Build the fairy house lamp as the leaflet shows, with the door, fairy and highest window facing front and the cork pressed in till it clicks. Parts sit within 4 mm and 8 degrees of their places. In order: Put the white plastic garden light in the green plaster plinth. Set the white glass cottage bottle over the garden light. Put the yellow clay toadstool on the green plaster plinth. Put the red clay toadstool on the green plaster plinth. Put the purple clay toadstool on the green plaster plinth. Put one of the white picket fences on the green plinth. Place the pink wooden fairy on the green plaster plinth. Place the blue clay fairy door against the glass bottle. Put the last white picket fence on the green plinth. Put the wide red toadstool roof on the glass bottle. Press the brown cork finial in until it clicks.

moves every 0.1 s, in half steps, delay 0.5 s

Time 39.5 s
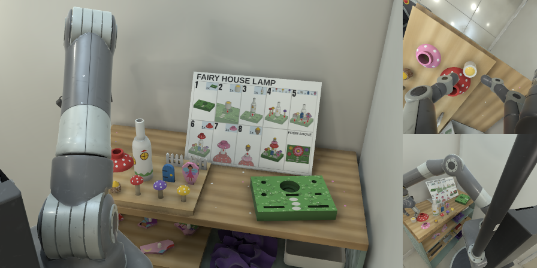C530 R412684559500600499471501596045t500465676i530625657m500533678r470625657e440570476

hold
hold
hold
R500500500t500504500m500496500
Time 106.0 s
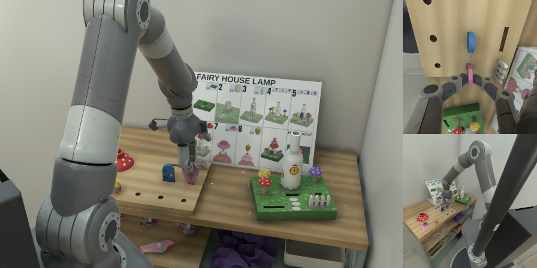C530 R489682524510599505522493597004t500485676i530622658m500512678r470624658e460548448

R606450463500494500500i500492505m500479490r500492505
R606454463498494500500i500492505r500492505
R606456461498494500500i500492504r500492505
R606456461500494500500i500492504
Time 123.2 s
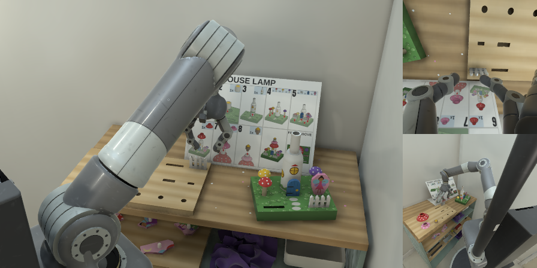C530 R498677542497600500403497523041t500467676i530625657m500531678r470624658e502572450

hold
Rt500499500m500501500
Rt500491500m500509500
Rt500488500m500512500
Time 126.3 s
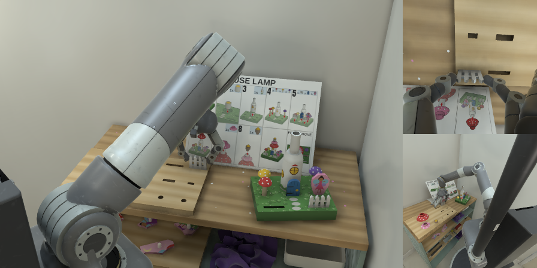C530 R495688544497600501403497523051t500461676i530623658m500536678r470621660e503576454

R569478395498490502500i500492505e512464411
R571482397498490500500i500492505r500494504e508468411
R575482399498488500500i500492505
R580482402498488500500i500492504
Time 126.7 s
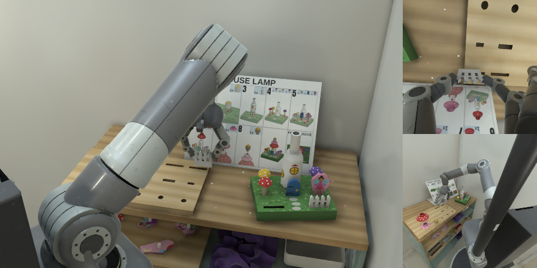C530 R502679533498600501402497519049t500462675i530614665m500535678r470612667e505568440

R586482410498490500500
R594486430498490500500i500496502r500501499
R595494454500490500500i500496501r500501499
R578522475498494500500
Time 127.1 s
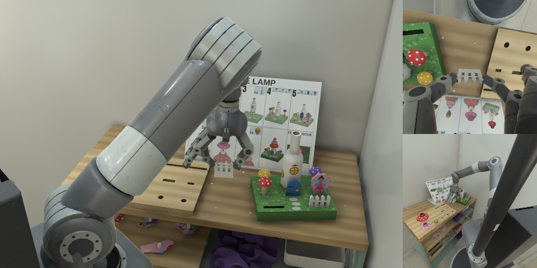C530 R518675510497600501401497511049t500462675i530604672m500535678r470605672e507561420

R553546488498496500500r500497501e538540501
R528548496
R510534499500498498500r500496502
R498516500r500495502
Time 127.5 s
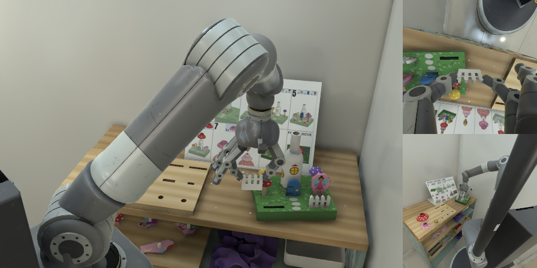C530 R537671492497600501400497502049t500462675i530597675m500535678r470603673e509560408

R498504500
hold
Rr500498501
R500500500
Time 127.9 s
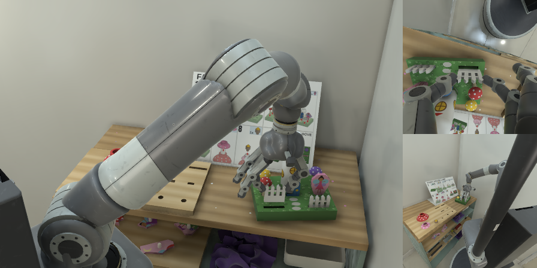C530 R548680490496600500400496499049t500462675i530594676m500535678r470601674e515567408

R500504500
R500508500
R500510500
R500510500
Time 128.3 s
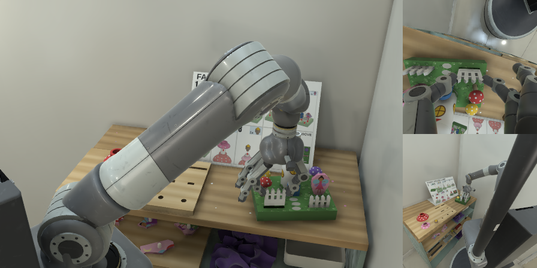C530 R548681490497600500400497499049t500462675i530594676m500535678r470596676e515567409

R500510500
R500510500
R500510500
R500510500
R500510500
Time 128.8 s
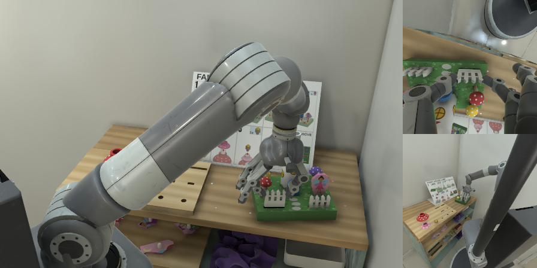C530 R548683490497600500400497499049t500462675i530594676m500535678r470595676e516568409

R500510500
R500510500
R500508500
R500504500
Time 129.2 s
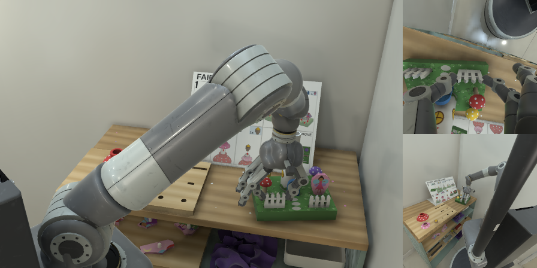C530 R548685490497600500400497498049t500462675i530594676m500535678r470595676e517569409

hold
hold
Rt500507499m500488498
Rt500501500m500499500
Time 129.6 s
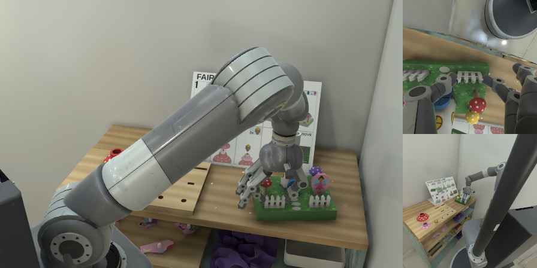C530 R548687490497600500400497499049t500462675i530594676m500535678r470595676e517570410

Rt500499500m500501500
R500500500t500497500m500502500
Rt500496500m500503500
R500496500t500496500i500502499m500504500r500502499
R500484500i500507497r500507497
R496470500i500515492r500517491
R484454507500502500500i500521488r500517490
R465444518500504500500i500519488r500519487
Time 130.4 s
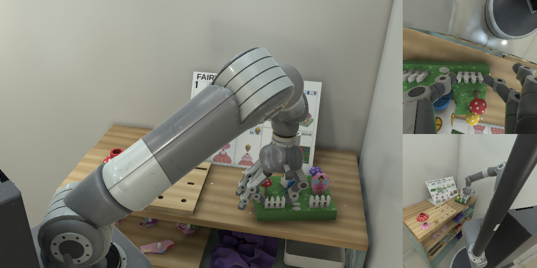C530 R548687490497600500400497499055t500459676i530594676m500538678r470595676e517570410

R432452537500508500500i500514490
R401466551498510500500i500509493r500509492e468472526
R386480560498512500500r500505496
R386490560500514500500r500504496
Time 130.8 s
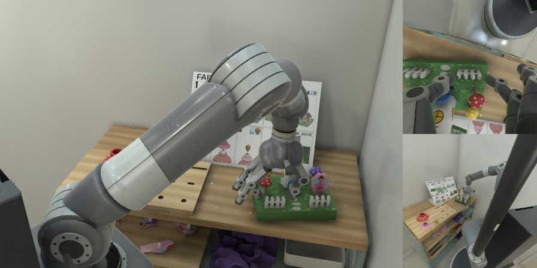C530 R546681490497600500400497499061t500457676i530608669m500541678r470609669e515566409

R386496560500514502500i500501499r500503497
R384498560500514502500r500505496
R384502560500514502500r500503497
R386502558502514502500r500504496e478502554
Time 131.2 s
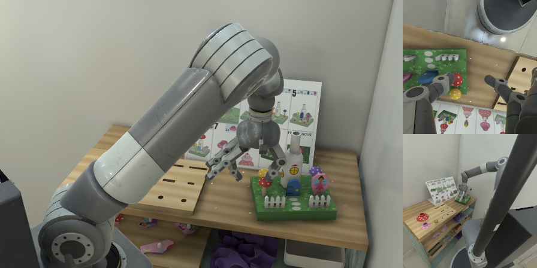C530 R527673501498600500400498507061t500457676i530624658m500541678r470621661e507560415

R386502560502516502500r500501499e478506556
R386502560500516502500r500501499e472508562
R386502560500516500500e468510564
R386502560502514500500
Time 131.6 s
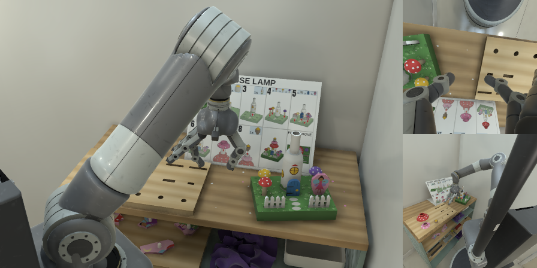C530 R501673514497600500402497518061t500457676i530625657m500541678r470623658e500557427

R386502558502514502500
R386502560502514502500
R384504560502512502500
R386508558502512502500
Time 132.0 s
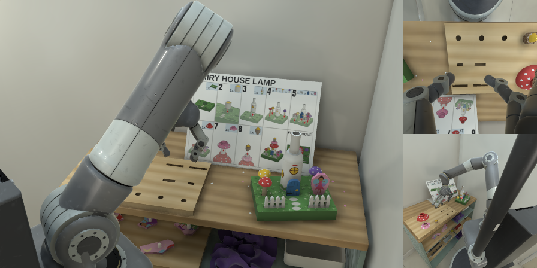C530 R475673528497600500405497531061t500457676i530625657m500541678r470625657e494559441

R399512553502510500500
R417516544502506500500e462532555
R444520530502504502500
R473520516
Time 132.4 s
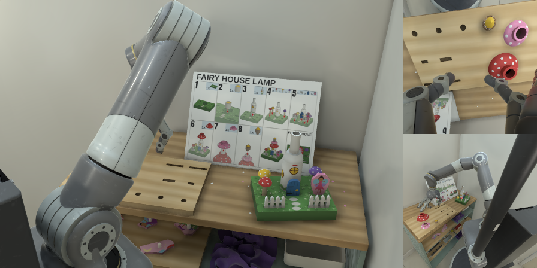C530 R449674541497600501409497541061t500457676i530625657m500541678r470625657e483563457

R490510505
R498502500
hold
hold
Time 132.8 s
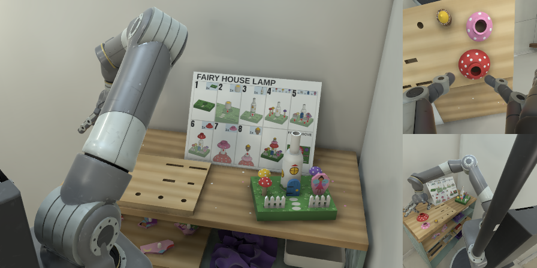C530 R430678551497600501412497547061t500457676i530625657m500541678r470625657e474570469

hold
R500508500t500504500m500496500
R500518500t500505500m500495500
R502528500m500495500
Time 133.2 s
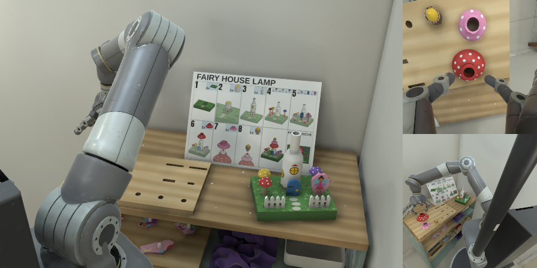C530 R429679552496600502412496547061t500457676i530625657m500541678r470625657e474571470

R500530500t500504499i500499501m500494499r500499501
R500528498t500502500i500499500m500499500r500500501
R500522498i500500499
Ri500501499
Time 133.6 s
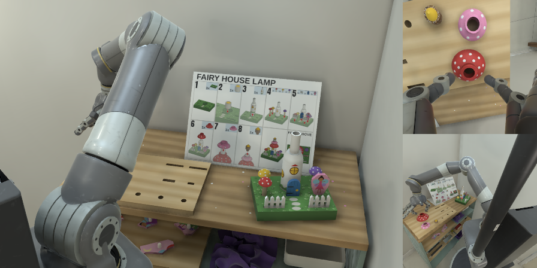C530 R429681552496600502412496547056t500459676i530625657m500539678r470625657e474572471

R500502500
Rr500501499
hold
Rt500504500m500496500
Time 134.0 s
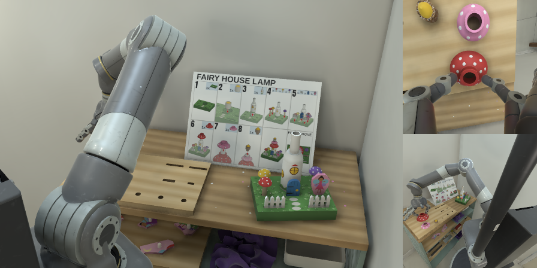C530 R429687552496600502412496547050t500462676i530623658m500535678r470625657e474574473

R500500500t500505500m500495500
Rm500495500
R500502500t500505500m500495500
Rt500505500m500495500
Rt500499500m500495500
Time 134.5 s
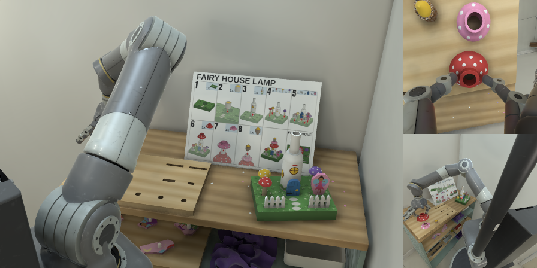C530 R429687552496600502412496547049t500463676i530625656m500535678r470623658e474575473

R502498500t500506498i500497502m500490497r500499500
R506486498t500513496i500493506m500480493r500496503
R516470495t500520494i500493506m500472489r500493506
R545454487i500492506r500494505
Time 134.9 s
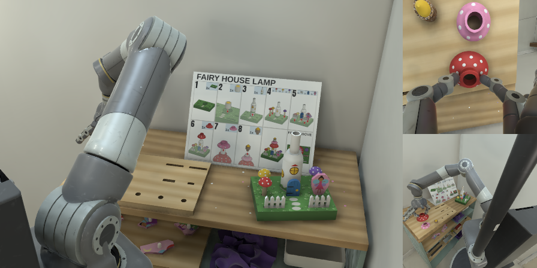C530 R429688552496600502412496547038t500468676i530625656m500530678r470623658e474575473

R577446479t500520494i500492506m500472490r500495504
R596444471500502500500i500492505r500495503
R606446469i500492505r500496503e544468439
R610448469i500492505r500497502
R612450468i500492505m500471489r500495503
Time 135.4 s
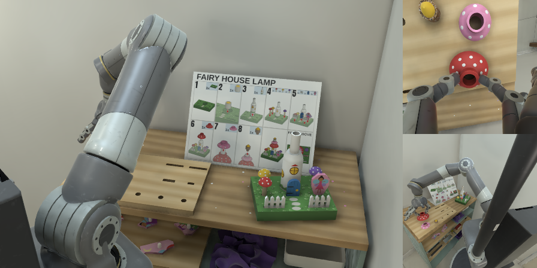C530 R432683551496600502412496546035t500469675i530618662m500527677r470615665e476571469

R610452469i500492504r500498501
R610454469i500492504r500498501
R612454468i500493504r500497502
R612454468
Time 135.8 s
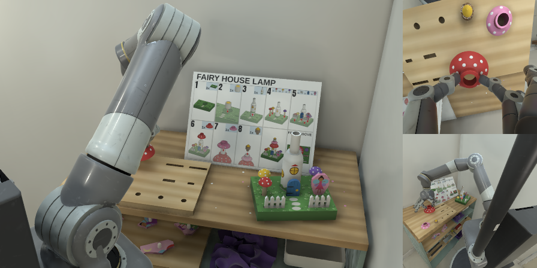C530 R454671545497600503412496547035t500469675i530609668m500528678r470610669e486563454

R612452468498502498500e521494460
R610454469
R612454468498502500500i500499500r500500499
R612454468
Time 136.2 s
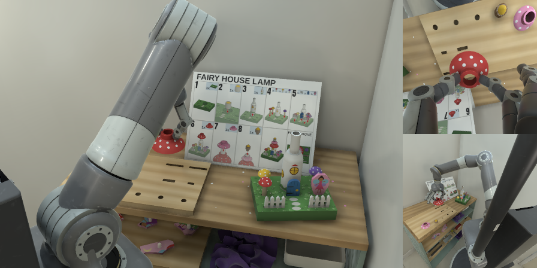C530 R478660538496600503412495547035t500469675i530599674m500528678r470606671e491558442

R612452470i500499500r500499500
R610454471r500495502
R610456469
R612458468r500494503
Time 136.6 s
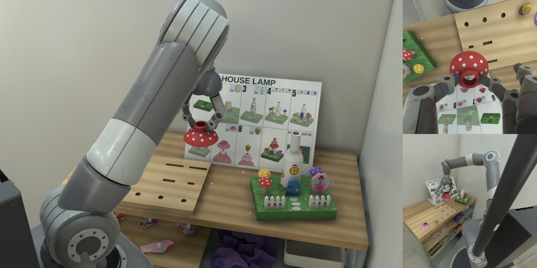C530 R503650530497600502412496548035t500469675i530596676m500528678r470603673e495556433

R614464468
R612470468e534530506
R600488471e535534508
R585508476500502498500e529532508
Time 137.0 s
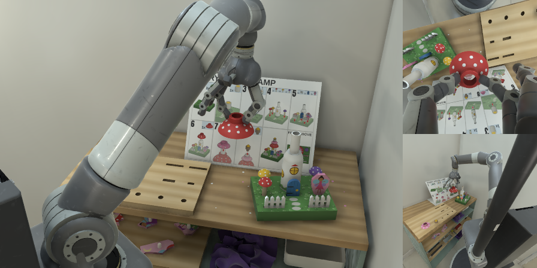C530 R528639524496600502412496548035t500469675i530594676m500528678r470600674e499558429

R551520487
R520524495
R504514498
R500504500
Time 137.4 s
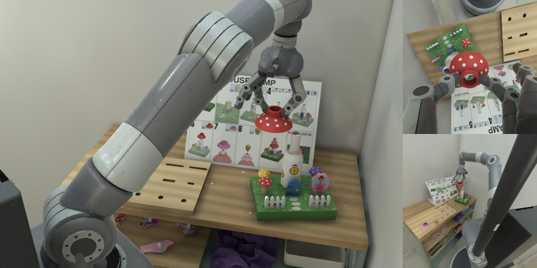C530 R553631516496600502412495548035t500469675i530594676m500528678r470596676e507564430

hold
hold
R498506500
R500512500
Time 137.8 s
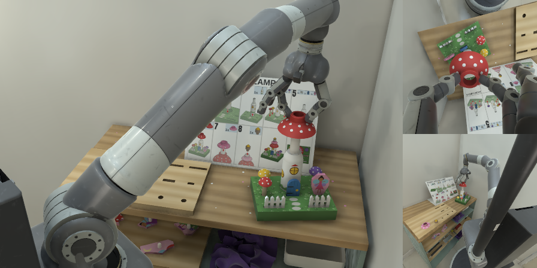C530 R563636513496600502413496549035t500469675i530594676m500528678r470595676e510568430

R500520500498500502500
R500526500
R500532502
R500536500
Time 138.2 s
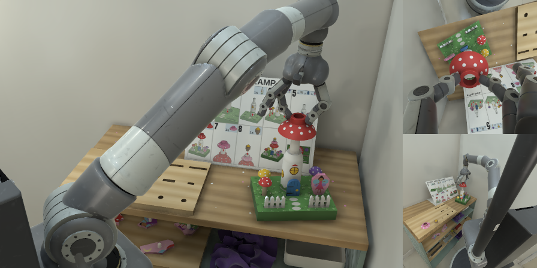C530 R563636513497600502413496549035t500469675i530594676m500528678r470595676e510567430

R500538498
R500538500
R500536500
R500534500
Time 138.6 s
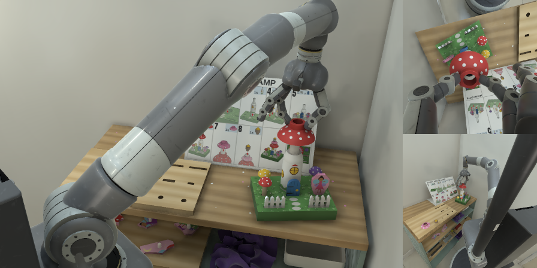C530 R563642514496600501413496549035t500469675i530594676m500528678r470595676e511569431

R500532500
R500528500
R500522500
R500516500
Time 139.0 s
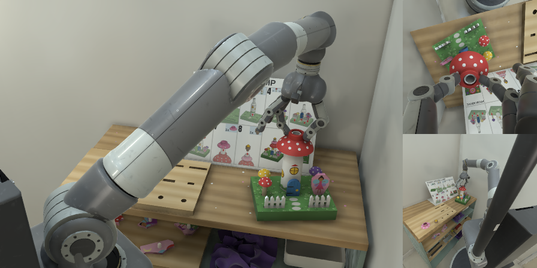C530 R563651514496600501413496549035t500469675i530594676m500528678r470595676e513571430

hold
hold
hold
R500502500t500510498m500485496e506504496
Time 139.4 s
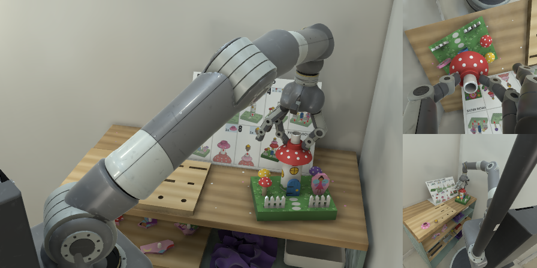C530 R563657514496600501413496549035t500469675i530594676m500528678r470595676e514573430

Rt500501500m500499500
Rt500499500m500501500
Rt500497500m500502500
Rt500496500m500503500
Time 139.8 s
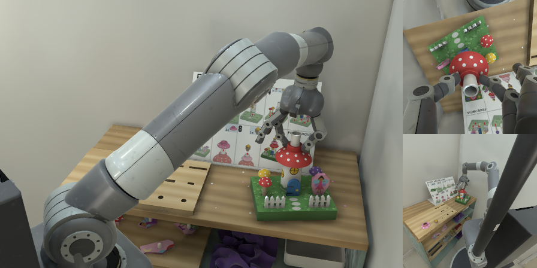C530 R563658514496600501413496549035t500469675i530594676m500528678r470595676e515573430

R500500498
R500486498i500504498m500503500r500504498
R500470500i500515492r500516491
R500452500t500499500i500517491r500522487
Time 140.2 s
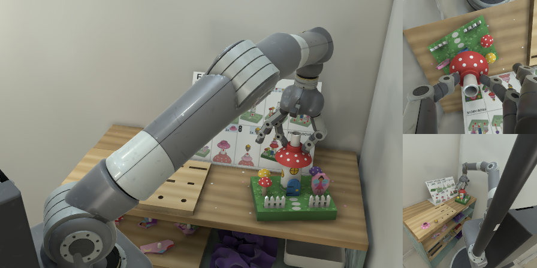C530 R563658514496600501413496549039t500467676i530594676m500530678r470595676e515573429

R498438500i500520487r500518488
R482426501i500516489r500513490
R458424505i500511492r500508493
R424446509i500507495r500506495
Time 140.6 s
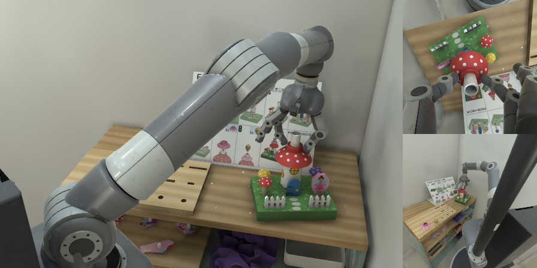C530 R563655513496600501413496549045t500465676i530599674m500533678r470601674e514572429

R395476511e460456479
R381504512i500502498
R378520510
R380530510
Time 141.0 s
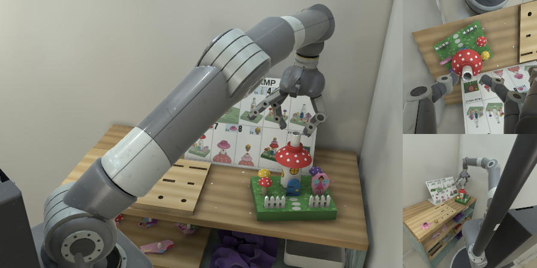C530 R559640514496600502413496549046t500464676i530621660m500534678r470621660e509566429

R383536512500498502500
R383540512
R383540512
R380538510e476488508
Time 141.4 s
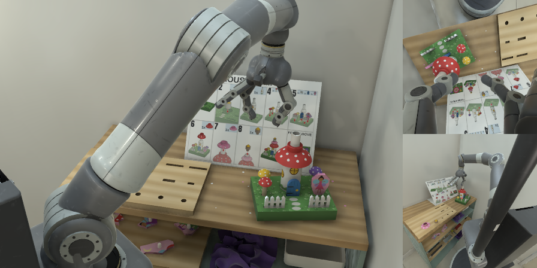C530 R533639517497600501413496549046t500464676i530624657m500534678r470624657e500556425

R382538510e481492511
R385538512502498500500e479494517
R383538512
R380540510
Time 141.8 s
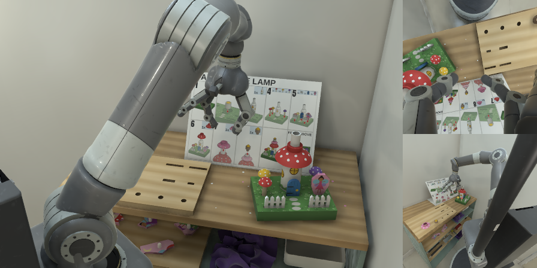C530 R507648519496600501413496548046t500464676i530625657m500534678r470624657e492551425

R382540510
R385538512
R383538512
R383540512
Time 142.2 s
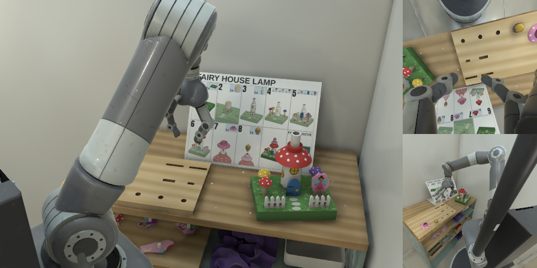C530 R480657522497600501412497548046t500464676i530625657m500534678r470624657e487550430

R385540512
R384544510
R386544510
R400544509e472528558
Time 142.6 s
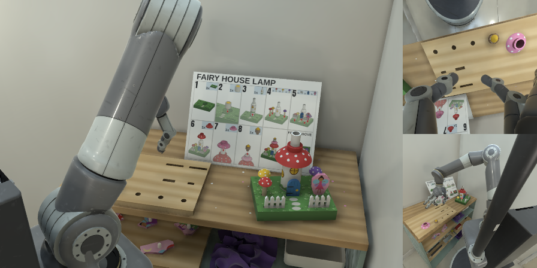C530 R454666524497600501412497548046t500464676i530625657m500534678r470624657e481551440

R420542507502498502500
R450534505
R474524502
R492512501
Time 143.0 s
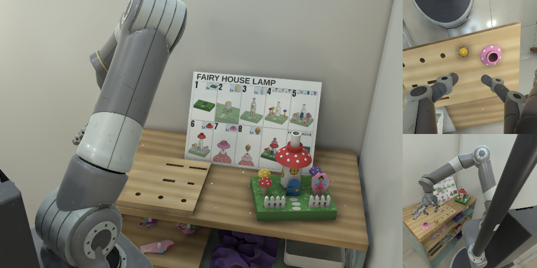C530 R428676527497600501412497548046t500464676i530625657m500534678r470624657e473556453

hold
hold
hold
R500508500
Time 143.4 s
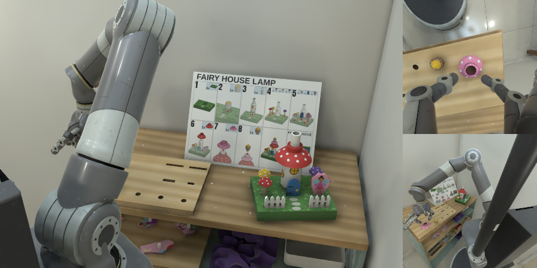C530 R415684528497600501412496547046t500464676i530625657m500534678r470624657e469561462

R500518500
R500526500
R500530500
R500528498
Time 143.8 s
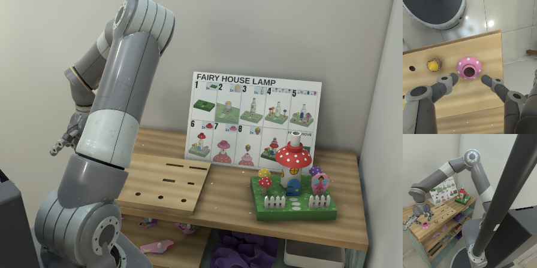C530 R415684528496600502412496547046t500464676i530625657m500534678r470624657e469561462

R500522500
R500510500
R500502500
hold
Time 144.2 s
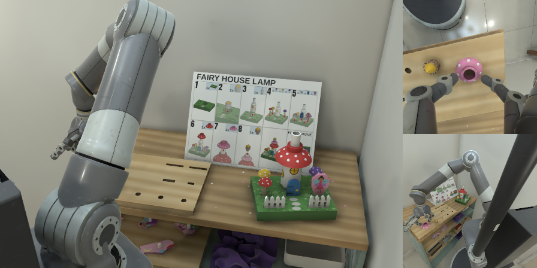C530 R415689528496600502412496547046t500464676i530625657m500534678r470624657e469563465

hold
Rt500504500m500495500
R502502500t500505500
Rt500505500m500495500
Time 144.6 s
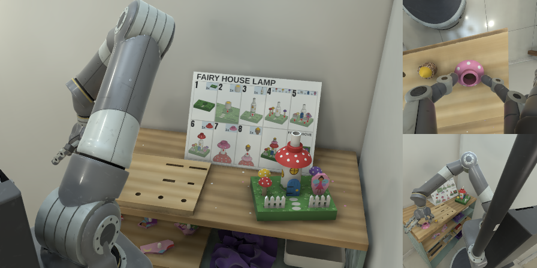C530 R415692528496600502412496547046t500464676i530625657m500534678r470624657e469565466

R500500500t500505500m500495500
Rt500505500m500495500
R500496500t500501500m500499500
R500484500t500505498i500498502m500492497r500498501
R504466500t500510497i500493506m500483494r500494505
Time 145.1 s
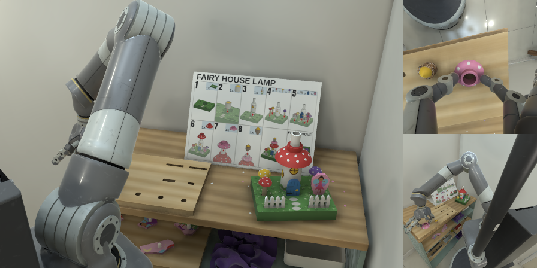C530 R415693528496600502412496547039t500467676i530625657m500530678r470624657e469565466

R522440497t500514495i500493506m500477491r500492506
R544420495i500492506m500479493r500492506
R572418491t500514496i500492506m500479493r500492506
R592428490t500514496i500492506r500492505e535466431
